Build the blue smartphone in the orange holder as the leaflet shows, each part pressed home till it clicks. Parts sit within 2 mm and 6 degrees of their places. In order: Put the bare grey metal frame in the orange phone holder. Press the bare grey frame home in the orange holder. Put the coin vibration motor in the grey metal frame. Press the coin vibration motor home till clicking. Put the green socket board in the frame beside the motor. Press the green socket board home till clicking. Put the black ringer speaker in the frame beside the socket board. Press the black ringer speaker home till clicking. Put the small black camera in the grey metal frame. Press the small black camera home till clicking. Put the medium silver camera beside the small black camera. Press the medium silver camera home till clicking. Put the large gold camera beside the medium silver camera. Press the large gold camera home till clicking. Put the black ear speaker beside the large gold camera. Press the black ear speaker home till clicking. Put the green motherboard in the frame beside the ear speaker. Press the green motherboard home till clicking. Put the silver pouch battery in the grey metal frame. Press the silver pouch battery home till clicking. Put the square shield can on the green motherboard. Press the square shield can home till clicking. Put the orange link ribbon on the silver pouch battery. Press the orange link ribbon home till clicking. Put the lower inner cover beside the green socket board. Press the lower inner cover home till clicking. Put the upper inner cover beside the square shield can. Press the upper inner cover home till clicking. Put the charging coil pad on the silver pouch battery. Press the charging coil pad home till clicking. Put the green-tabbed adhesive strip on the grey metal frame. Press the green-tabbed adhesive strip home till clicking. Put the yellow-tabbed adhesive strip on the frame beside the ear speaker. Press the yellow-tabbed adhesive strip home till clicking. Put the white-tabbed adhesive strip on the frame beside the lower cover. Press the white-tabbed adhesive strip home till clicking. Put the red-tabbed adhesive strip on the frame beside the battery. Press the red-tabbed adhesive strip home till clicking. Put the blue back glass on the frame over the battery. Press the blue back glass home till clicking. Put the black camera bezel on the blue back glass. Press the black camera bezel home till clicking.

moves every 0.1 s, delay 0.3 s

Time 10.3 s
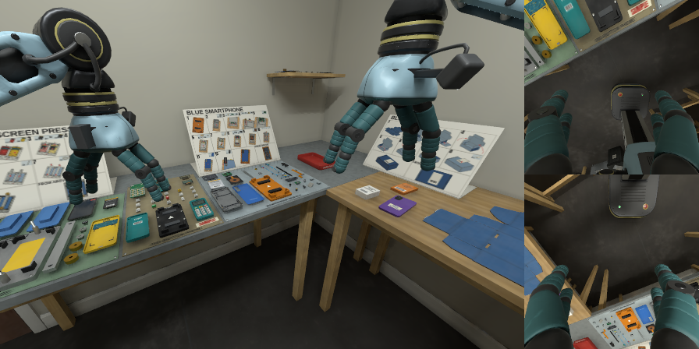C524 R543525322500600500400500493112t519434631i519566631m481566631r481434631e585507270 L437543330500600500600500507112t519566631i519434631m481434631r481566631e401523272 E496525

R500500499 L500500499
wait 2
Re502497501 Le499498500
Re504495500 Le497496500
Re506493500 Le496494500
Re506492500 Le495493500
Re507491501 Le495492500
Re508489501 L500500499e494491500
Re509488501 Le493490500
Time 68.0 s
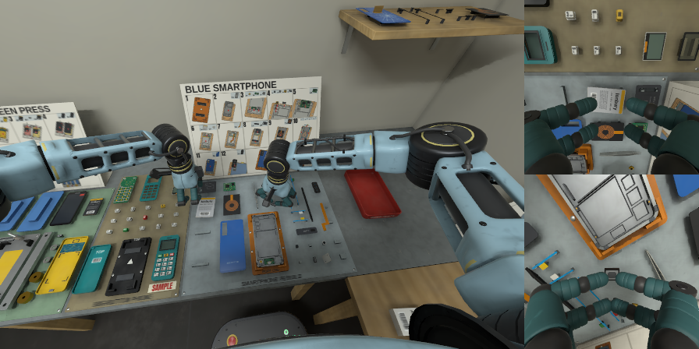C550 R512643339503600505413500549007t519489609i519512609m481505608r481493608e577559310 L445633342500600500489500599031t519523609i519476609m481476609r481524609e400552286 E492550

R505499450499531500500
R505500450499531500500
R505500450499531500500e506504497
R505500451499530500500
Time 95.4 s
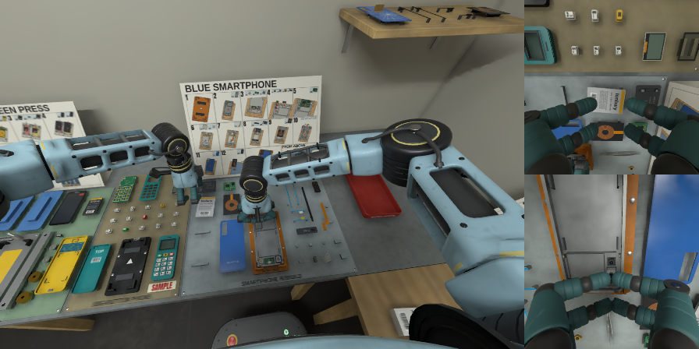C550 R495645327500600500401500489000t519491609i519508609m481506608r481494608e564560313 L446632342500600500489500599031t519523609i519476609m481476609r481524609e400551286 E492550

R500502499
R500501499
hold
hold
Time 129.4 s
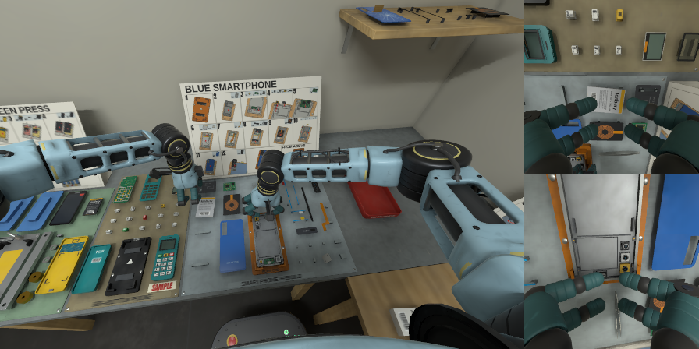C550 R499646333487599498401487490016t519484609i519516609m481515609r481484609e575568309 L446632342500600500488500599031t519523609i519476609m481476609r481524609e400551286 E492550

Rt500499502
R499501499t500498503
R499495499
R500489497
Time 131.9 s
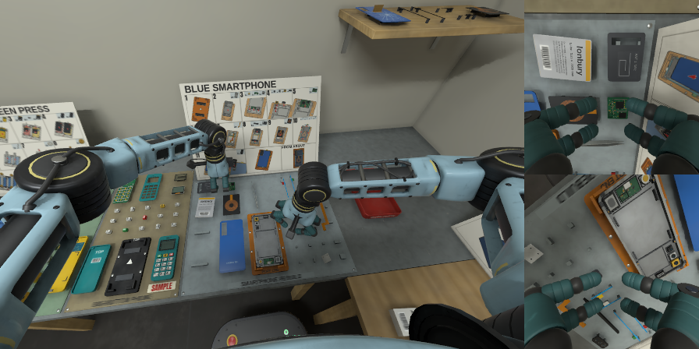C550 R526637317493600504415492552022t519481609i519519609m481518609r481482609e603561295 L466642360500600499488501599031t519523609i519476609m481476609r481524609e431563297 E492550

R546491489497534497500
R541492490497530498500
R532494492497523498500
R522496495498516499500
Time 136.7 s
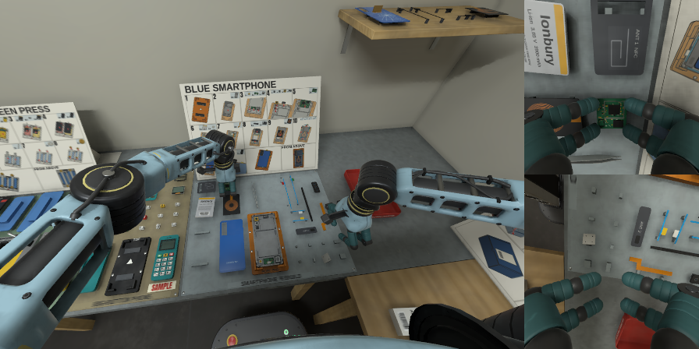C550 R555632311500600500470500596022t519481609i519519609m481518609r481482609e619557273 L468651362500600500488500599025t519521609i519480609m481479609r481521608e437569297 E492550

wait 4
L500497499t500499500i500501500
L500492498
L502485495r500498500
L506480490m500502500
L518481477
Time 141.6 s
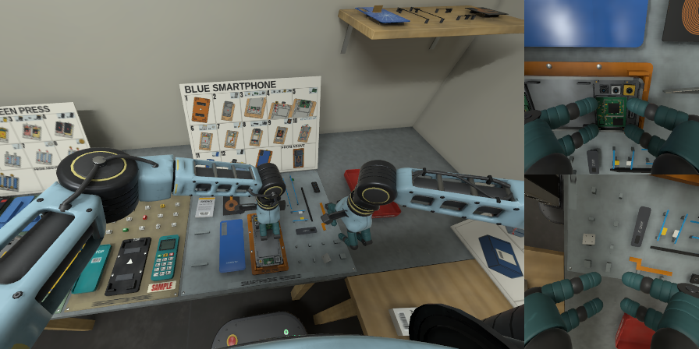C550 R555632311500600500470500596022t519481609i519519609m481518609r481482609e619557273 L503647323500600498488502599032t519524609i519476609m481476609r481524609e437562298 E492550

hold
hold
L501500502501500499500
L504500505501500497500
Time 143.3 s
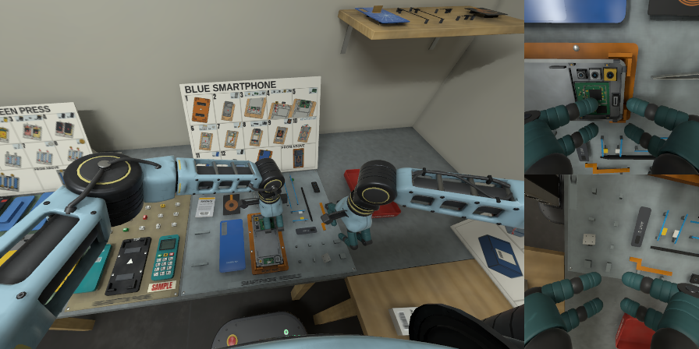C550 R555632311500600500470500596022t519481609i519519609m481518609r481482609e619558274 L507648329508600501489500599030t519524609i519478607m481476609r481524609e439565298 E492550

L499502500i500498504
L499496500i500497505
L496489500
L485485498i500497505e483486501
L471485496i500499501
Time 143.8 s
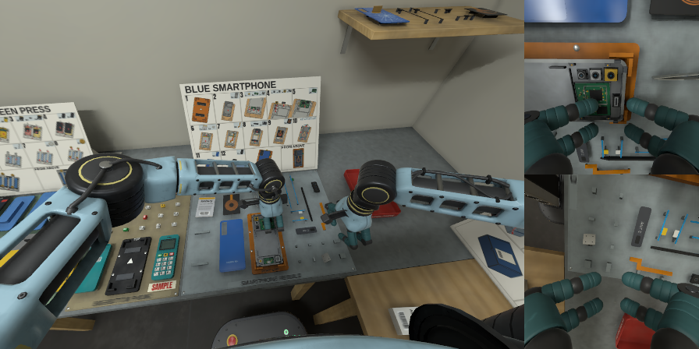C550 R555632311500600500470500596022t519481609i519519609m481518609r481482609e619558274 L507648329508600500489500599030t519524609i519478607m481476609r481524609e439565298 E492550

L460489494i500501499
L458492494
L470495496i500501498
L484498497
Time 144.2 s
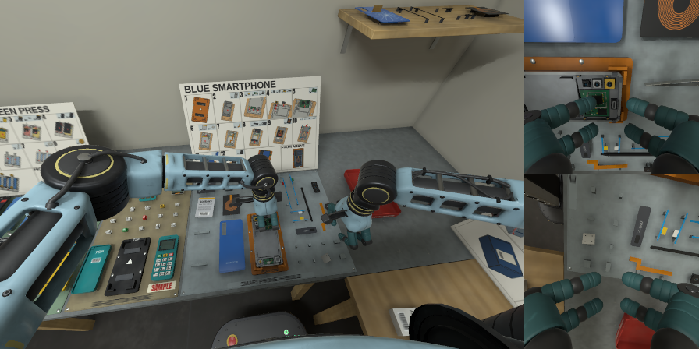C550 R555632311500600500470500596022t519481609i519519609m481518609r481482609e619557273 L500644328509600501488500599033t519524609i519475611m481476609r481524609e430560298 E492550

hold
hold
hold
R499499499
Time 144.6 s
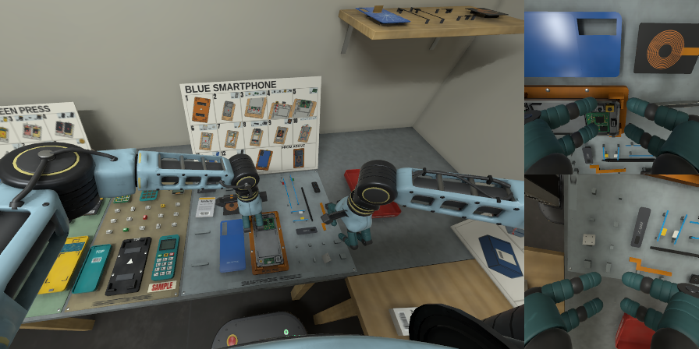C550 R555632311500600500470500596022t519481609i519519609m481518609r481482609e619557273 L493642327509600501489500599032t519524609i519476609m481476609r481524609e424558297 E492550

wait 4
L495499501500505500500t500507506i500492506m500492506r500508506
L489499502500511500500
L481499505500520501500t500506505
L474499507500528502500m500497502
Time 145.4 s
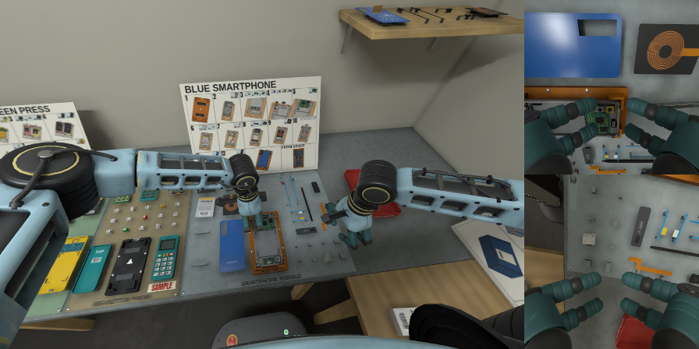C550 R555632311500600500470500596022t519481609i519519609m481518609r481482609e619557273 L492643327508600501489500599032t519524609i519476609m481476609r481524609e423558297 E492550

L468498509501535502500
L465498509501539502500
L463498509501541502500
L463498510501542502500
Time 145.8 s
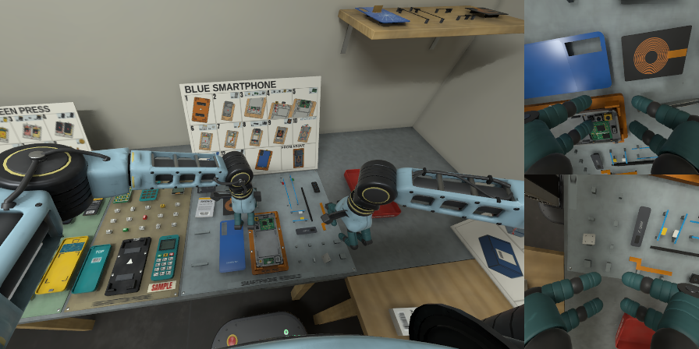C550 R555632311500600500470500596022t519481609i519519609m481518609r481482609e619557273 L486642329507600499514500599046t519531615i519469615m481469615r481531615e419558295 E492550

L463498510501542502500
L463498510501542502500
L463498510502541501500
L463498510502541501500
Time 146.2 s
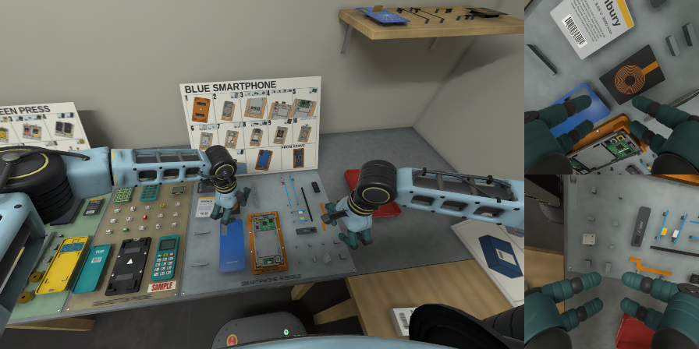C550 R555632311500600500470500596022t519481609i519519609m481518609r481482609e619557273 L473642333504600497559500581046t519531615i519469615m481469615r481531615e413557293 E492550

L465498509502540501500
L467498508502537501500e487495493
L473499507502531501500
L479499505502523500500
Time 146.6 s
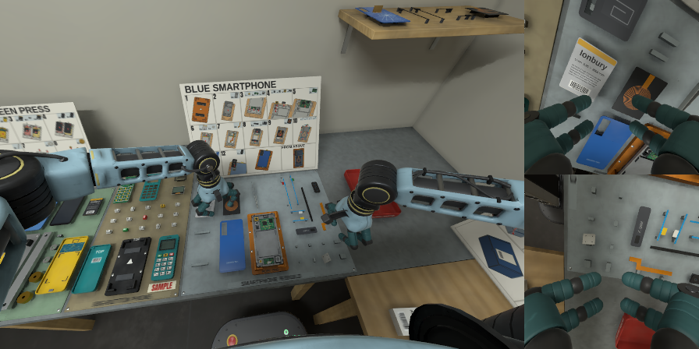C550 R555632311500600500470500596022t519481609i519519609m481518609r481482609e619557273 L461641337501600498590500543046t519531615i519469615m481469615r481531615e407557290 E492550

L487501503501515500500
L491503501500509500500
hold
hold
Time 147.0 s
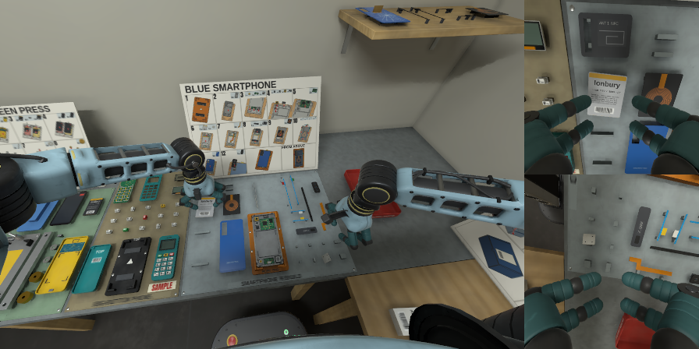C550 R555632311500600500470500596022t519481609i519519609m481518609r481482609e619557273 L452641339500600499600500509046t519531615i519469615m481469615r481531615e403556288 E492550

hold
hold
hold
hold
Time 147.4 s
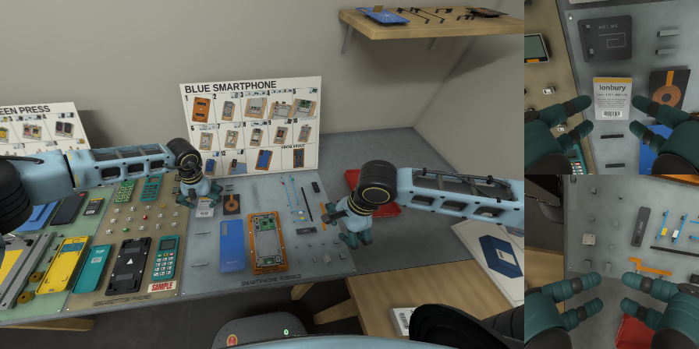C550 R555632311500600500470500596022t519481609i519519609m481518609r481482609e619557273 L451642340500600499600500503046t519531615i519469615m481469615r481531615e403556288 E492550

hold
hold
hold
L501500499
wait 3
L499499499
hold
L499500499
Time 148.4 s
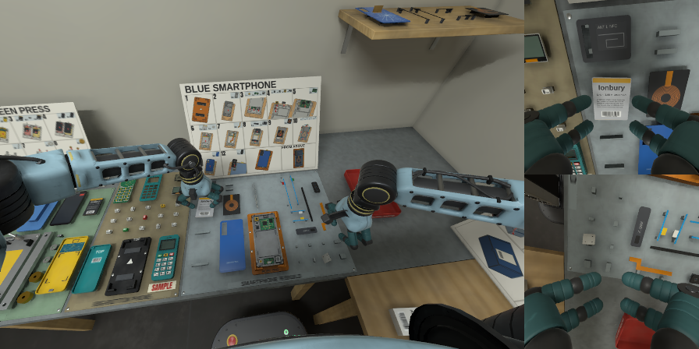C550 R555632311500600500470500596022t519481609i519519609m481518609r481482609e619557273 L451642340500600499600500504046t519531615i519469615m481469615r481531615e403556288 E492550

L500504499501501500500
L500510499
L500514499
L499516499501500501500
L499514498
L499511498
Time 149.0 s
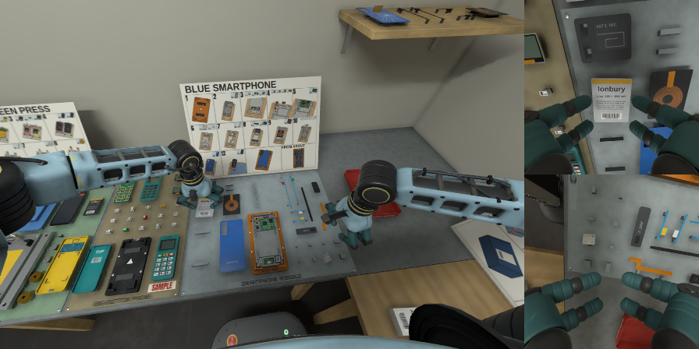C550 R555632311500600500470500596022t519481609i519519609m481518609r481482609e619557273 L451644340500600500600500503046t519531615i519469615m481469615r481531615e404557288 E492550

L500507499
L500505499
hold
hold
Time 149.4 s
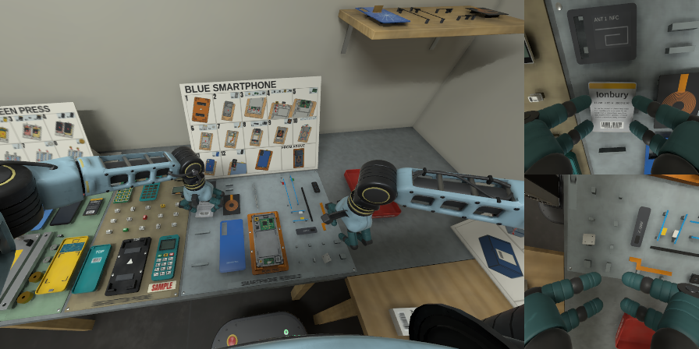C550 R555632311500600500470500596022t519481609i519519609m481518609r481482609e619557273 L451649340499600500600501503046t519531615i519469615m481469615r481531615e405559289 E492550

hold
Lt500496496i500504496m500505496r500496496
hold
Li500504496
Lt500499500i500502500m500501500r500499500
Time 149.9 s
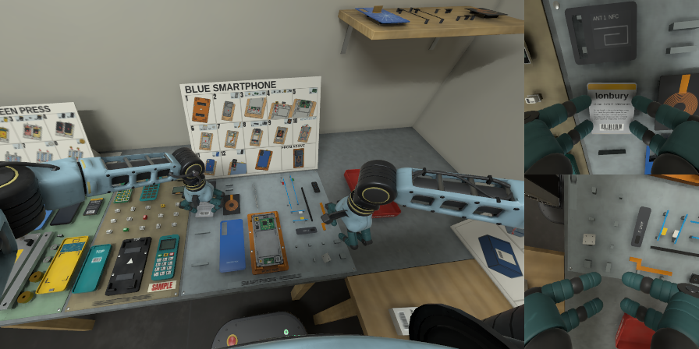C550 R555632311500600500470500596022t519481609i519519609m481518609r481482609e619558274 L451649340499600500600501503046t519531615i519469615m481469615r481531614e405560289 E492550

Lt500497499i500505499m500505499r500495499
Lt500495498i500508497m500508497r500492497
Lt500494497i500510496m500510496r500491496
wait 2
L499497499
L500492498
L505484495
L514478490
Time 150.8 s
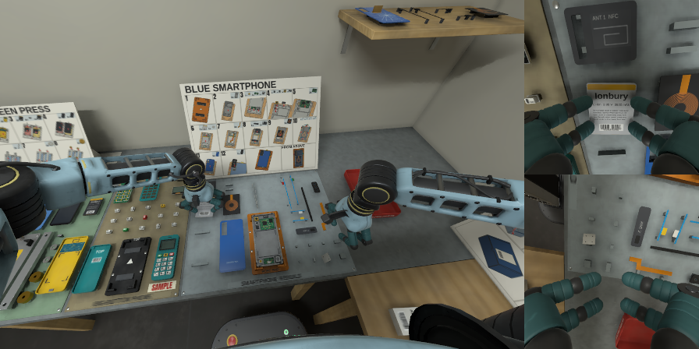C550 R555632311500600500470500596022t519481609i519519609m481518609r481482609e619557274 L451649340499600500600501503043t519529613i519470614m481471614r481529613e405560289 E492550

L533480479500498499500
L550487469
L562494461499497500500
L565497459499497500500
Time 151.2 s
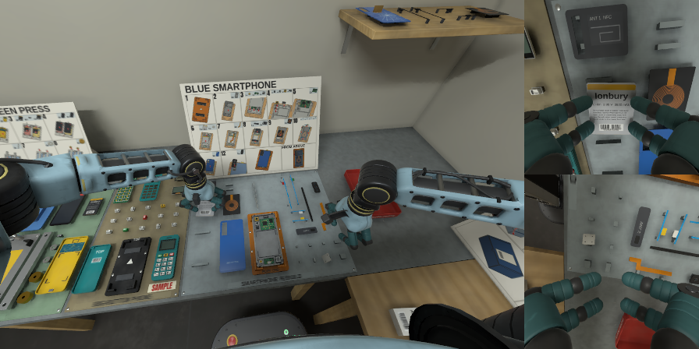C550 R555632311500600500470500596022t519481609i519519609m481518609r481482609e619557273 L455643337499600501600501503043t519529613i519470614m481471614r481529613e405557289 E492550

L566498458500496500500e536499516
L566499458500496499500
L563499459500497499500
L557499462499497499500
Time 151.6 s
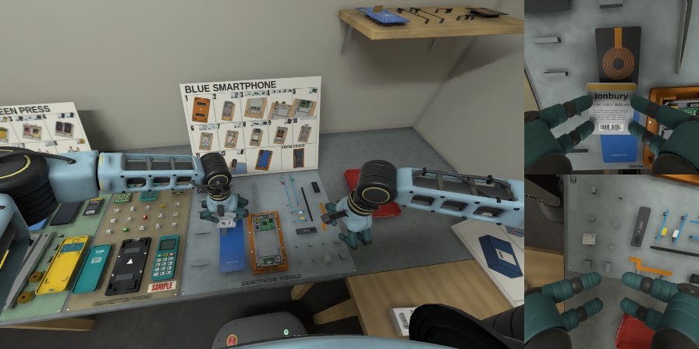C550 R555632311500600500470500596022t519481609i519519609m481518609r481482609e619557273 L477642323499600500600501507043t519529613i519470614m481471614r481529613e414556294 E492550

L546501470
L533503478
L519506487
L509508493
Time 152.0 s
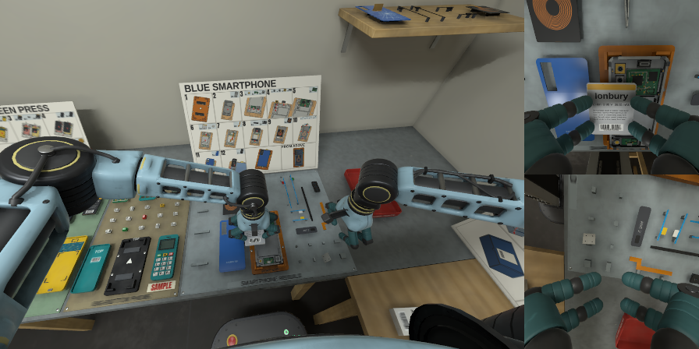C550 R555631311500600500470500596022t519481609i519519609m481518609r481482609e619557273 L497641311499600500599501511043t519529613i519470614m481471614r481529613e428557298 E492550

L502506497
hold
hold
hold
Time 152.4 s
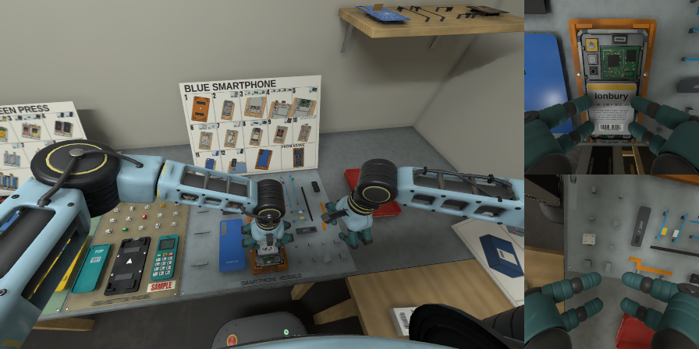C550 R555631311500600500470500596022t519481609i519519609m481518609r481482609e619557273 L502644308500600500599500511043t519529613i519470614m481471614r481529613e433559298 E492550

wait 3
L500502499501499500500
L500504499
L500505499
hold
L499502499
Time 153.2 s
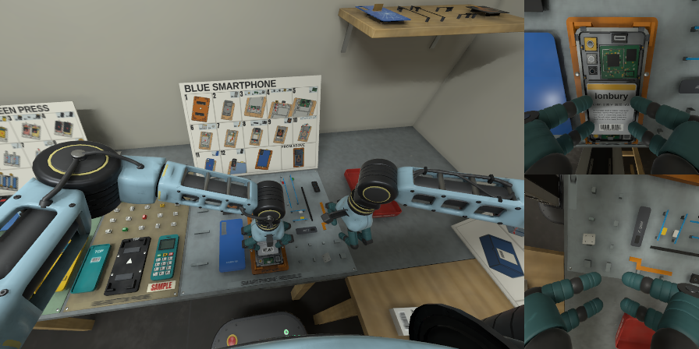C550 R555631311500600500470500596022t519481609i519519609m481518609r481482609e619557273 L503644308500600500599500512043t519529613i519470614m481471614r481529613e433559298 E492550

hold
hold
hold
L499501499
hold
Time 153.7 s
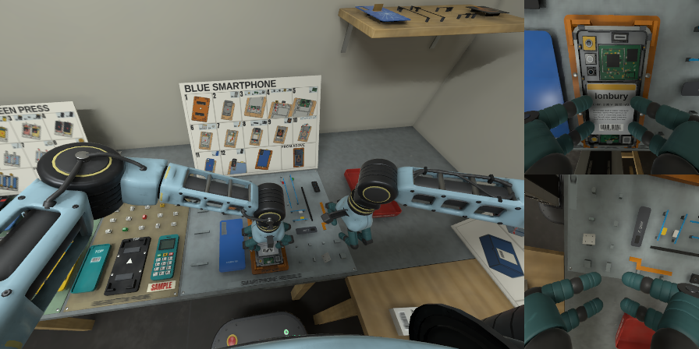C550 R555631311500600500470500596022t519481609i519519609m481518609r481482609e619557273 L503645308500600501599500512043t519529613i519470614m481471614r481529613e433560298 E492550

hold
L499500499t500497499i500505498m500505498r500495498
Lt500499500i500500501m500500501r500500501
L499499499t500502502i500498502m500498502r500502502
hold
L499499499
L499498499
L500496499t500502501i500497501m500497501r500502501
L500494499r500502501
Li500499500
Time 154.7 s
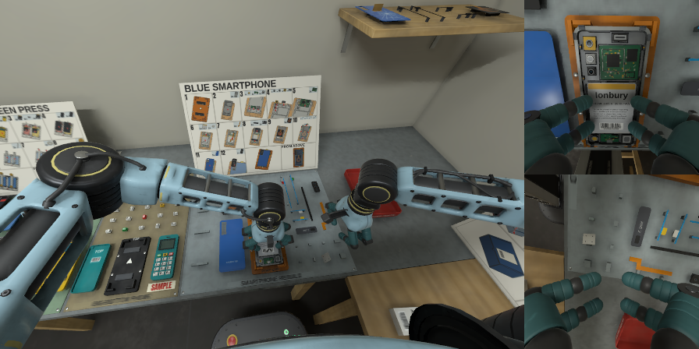C550 R555631311500600500470500596022t519481609i519519609m481518609r481482609e619557273 L503645308500600501599500512043t519530614i519470615m481470615r481529614e433560298 E492550

Lm500500499
L499499499
L499499499
hold
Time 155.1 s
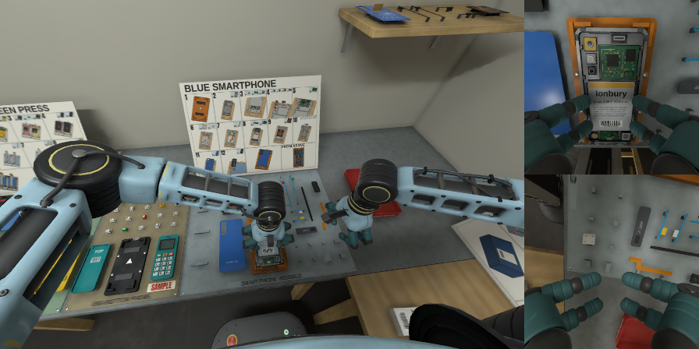C550 R555631311500600500470500596022t519481609i519519609m481518609r481482609e619557273 L503644307500600501599500512047t519531615i519468615m481468615r481531615e433559298 E492550

Lt500495495i500505495m500505495r500495495
L499501499t500498499i500503499m500503499r500497499
L499502499t500492497i500513495m500513495r500487495
L499503499t500497497i500503497m500503497r500498497
L499504499t500499497
L499504499t500500498i500500498m500499499r500500498
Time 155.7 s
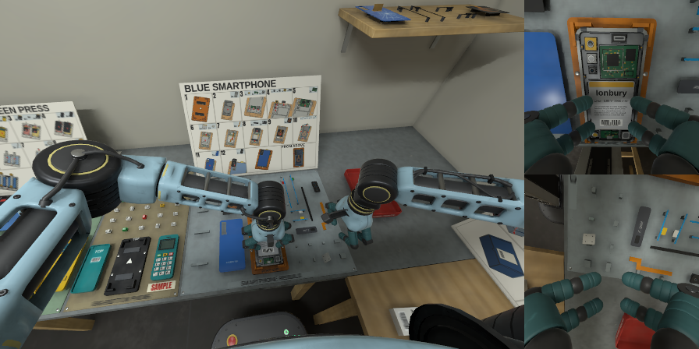C550 R555631311500600500470500596022t519481609i519519609m481518609r481482609e619557273 L503644308500600501599500512041t519528613i519472613m481473612r481528613e433559298 E492550

L499504499t500499500i500505497m500504498r500495497
L499504499t500493497i500513492m500513493r500486492
L499505499t500498498i500504498m500504498r500497498
L499506499t500500499i500497501m500496501r500503501
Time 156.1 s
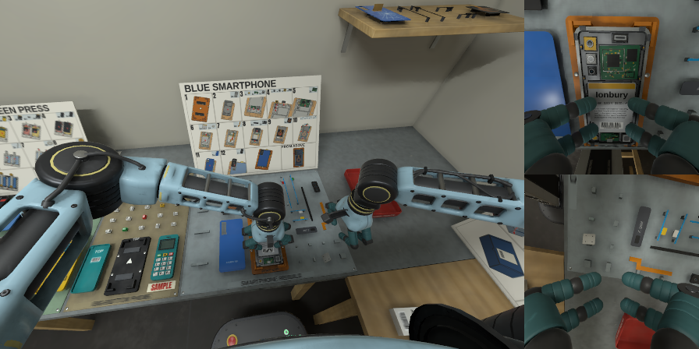C550 R555631311500600500470500596022t519481609i519519609m481518609r481482609e619557273 L503645308500600501599500512034t519525610i519476610m481476609r481524610e433560298 E492550

L499507499t500502501i500493504
L499507499
L499509499m500496502r500503502
Lt500502502i500496502m500496503r500504502
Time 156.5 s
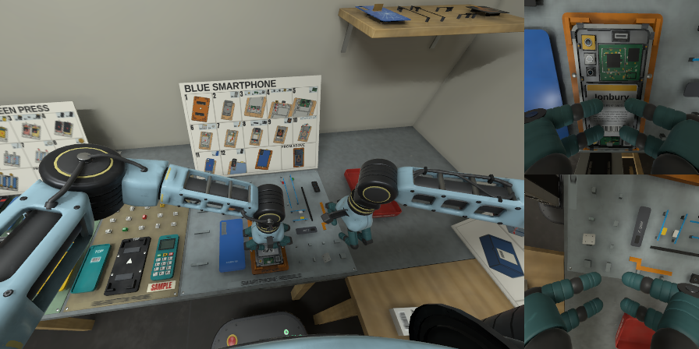C550 R555631311500600500470500596022t519481609i519519609m481518609r481482609e619557273 L503647308500600501599500512025t519522608i519481607m481481607r481520607e433561298 E492550

Lm500496503r500504503
Lt500503503i500495503r500505503
L498506499m500495504r500506503
L498499499t500504504i500495504r500506504
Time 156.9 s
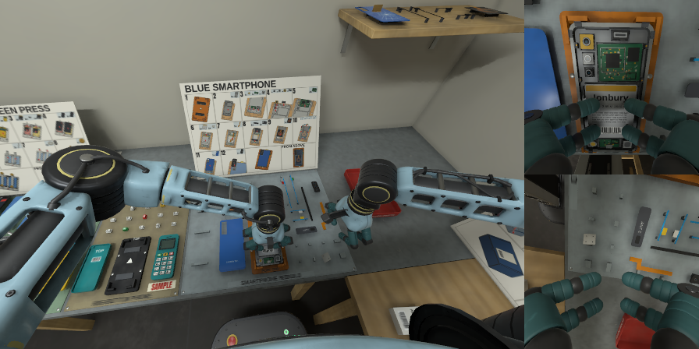C550 R555631311500600500470500596022t519481609i519519609m481518609r481482609e619557274 L503647308500600501599500512026t519521607i519479607m481479607r481520607e434561299 E492550

L498491501i500494504m500494505r500507504
L497487509t500505504r500506504
L497486518t500502501i500498501m500498502r500502501
L496488524t500499499i500502499m500502499r500498499
L496492525t500498498m500503498r500497498
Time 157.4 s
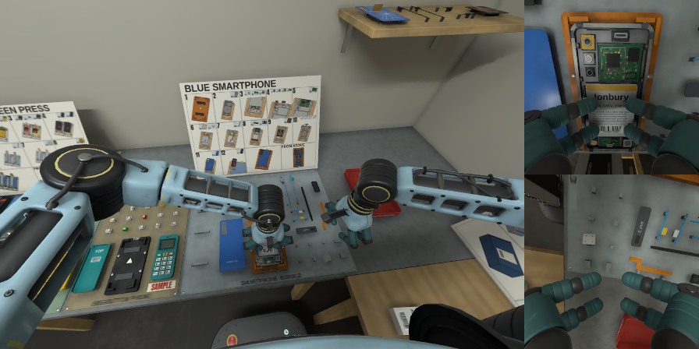C550 R555631311500600500470500596022t519481609i519519609m481518609r481482609e619557273 L503646308500600501599500512033t519524611i519475610m481475610r481525610e433560298 E492550

L497495518t500498498r500497498
L498498509r500498499
Li500501499m500501499
hold
